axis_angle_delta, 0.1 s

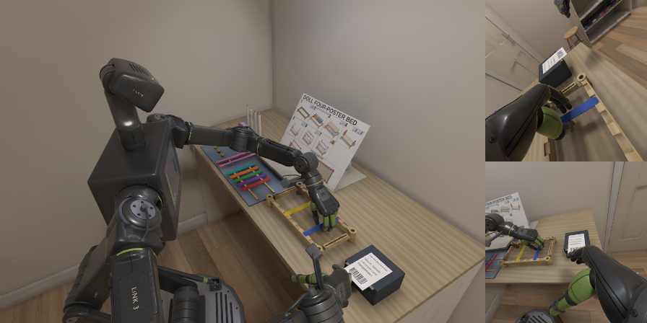R 448 -287 180, -25 71 -66, 97 18 -18, 96, tips 15 -12 123, 21 106 124, 4 106 125, -13 107 122, -28 104 102. L 556 -22 53, 2 -4 -100, -40 91 -4, 22, tips 15 -28 124, 24 -66 126, 6 -65 126, -10 -40 66, -21 -39 59. Base. Camera 271 -718 839, 4 82 -57, 99 -10 -7

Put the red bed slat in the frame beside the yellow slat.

right position: 0.0 0.0 0.0
left position: 0.1 0.0 1.2; rotation: 0.16 -0.96 0.23 0.1; gripper: 2.3; thumb: 0.0 0.0 0.0; index: 0.0 0.0 0.0; middle: 0.0 0.0 0.0; ring: 0.0 0.0 0.0; little: 0.0 0.0 0.0
base: 0.0 0.0 0.0
